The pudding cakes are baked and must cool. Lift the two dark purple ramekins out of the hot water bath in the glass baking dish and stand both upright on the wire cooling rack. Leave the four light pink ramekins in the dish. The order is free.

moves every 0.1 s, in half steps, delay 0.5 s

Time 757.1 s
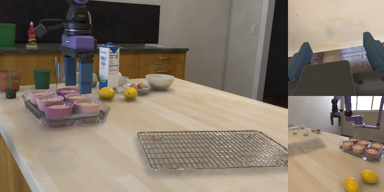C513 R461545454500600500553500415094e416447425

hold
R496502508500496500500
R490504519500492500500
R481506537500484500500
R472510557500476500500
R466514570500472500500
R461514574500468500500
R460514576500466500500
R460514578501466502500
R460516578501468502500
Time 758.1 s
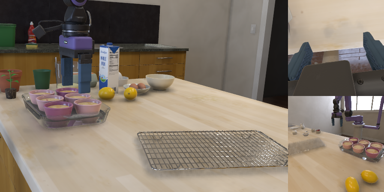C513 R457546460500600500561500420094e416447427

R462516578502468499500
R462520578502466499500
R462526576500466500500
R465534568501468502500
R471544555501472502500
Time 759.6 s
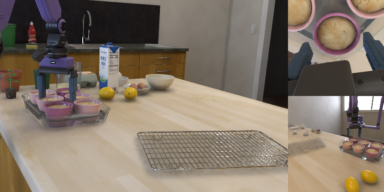C513 R434565505500600500598500479094e420454468

R500512500
R500510500
R500510500
R500510500
R500510500
R500512500
R500512500
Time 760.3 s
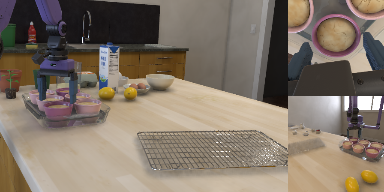C513 R434567505500600500598500479094e421455469

R500510500
R500510500
R500510500
R500510500
R500510500
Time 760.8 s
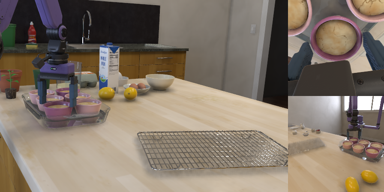C513 R434570505500600500598500479094e422456471

hold
R500502500
R500500500500500500460
R500500500500500500460
R500500500500500500460
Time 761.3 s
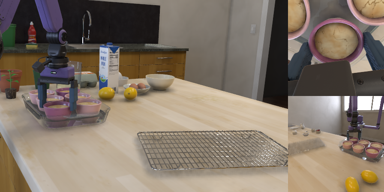C513 R434573505500600500598500479094e423458473

hold
R500500500500500500490
R500500500500500500490
R500500500500500500490
hold
hold
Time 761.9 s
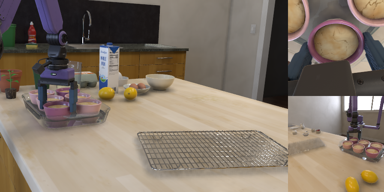C513 R434574505500600500598500479091e423458474

R500488500
R500474500
R500454500
R504436499
R516422492
